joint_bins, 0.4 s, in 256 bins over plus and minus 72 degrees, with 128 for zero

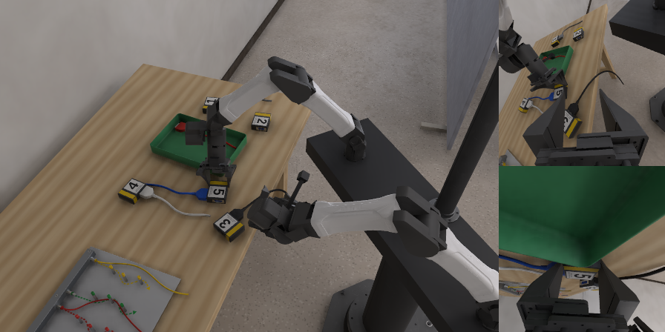R joints -20 42 85 48 60 -79, 493 -405 15, 24 44 -86, -87 49 0, 60. L joints 41 49 68 24 43 107, 393 -194 155, -15 -83 -53, -79 43 -44, 62. Camera 724 499 1096, -24 -64 -73, -92 39 -4

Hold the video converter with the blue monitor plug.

125 121 121 146 128 125 169 130 128 128 128 131 120 198
